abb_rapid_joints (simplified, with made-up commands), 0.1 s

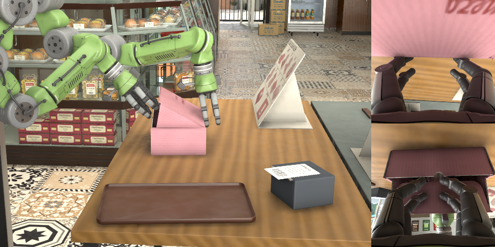R joints -44 -32 49 106 118 108 91, 448 -8 117, 68 1 -73, -1 100 1, 26, tips 19 -21 147, 18 21 147, -18 21 147, -18 -21 147. L joints -18 23 50 32 36 -117 -33, 639 30 79, 17 0 -98, -1 100 0, 79, tips 18 48 147, 18 -47 147, -18 -48 146, -18 47 147. Torso joints 670. Base. Camera 541 -1813 571, 1 96 -27, 100 -1 0
T_ROB_R: MoveAbsJ [-43.9,-32.1,49.3,106.1,117.8,107.7,90.7], v10, fine, tool0;
T_ROB_R: g_MoveTo 26.1;
T_ROB_R: Set_thumb [18.7,-20.9,146.7];
T_ROB_R: Set_index [18.4,21.2,147.0];
T_ROB_R: Set_middle [-18.4,21.4,146.6];
T_ROB_R: Set_ring [-18.4,-21.1,146.8];
T_ROB_L: MoveAbsJ [-17.9,22.5,50.0,32.2,36.1,-116.8,-32.7], v10, fine, tool0;
T_ROB_L: g_MoveTo 79.1;
T_ROB_L: Set_thumb [18.5,47.7,146.5];
T_ROB_L: Set_index [18.4,-47.4,146.7];
T_ROB_L: Set_middle [-18.4,-47.7,146.4];
T_ROB_L: Set_ring [-18.4,47.4,146.6];
Set_torso [670.2];
Set_base [0.0,0.0,0.0];

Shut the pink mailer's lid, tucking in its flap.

T_ROB_R: MoveAbsJ [-44.0,-32.1,49.0,106.0,117.8,107.6,91.0], v20, fine, tool0;
T_ROB_R: g_MoveTo 25.9;
T_ROB_R: Set_thumb [18.7,-20.8,146.7];
T_ROB_R: Set_index [18.4,21.4,146.1];
T_ROB_R: Set_middle [-18.4,23.9,147.5];
T_ROB_R: Set_ring [-18.4,-23.1,146.9];
T_ROB_L: MoveAbsJ [-18.2,21.6,52.8,32.2,37.7,-119.7,-31.3], v150, fine, tool0;
T_ROB_L: g_MoveTo 79.7;
T_ROB_L: Set_thumb [18.4,47.3,146.3];
T_ROB_L: Set_index [18.4,-48.5,146.7];
T_ROB_L: Set_middle [-18.4,-48.3,146.3];
T_ROB_L: Set_ring [-18.4,48.0,146.6];
Set_base [0.0,0.1,0.0];
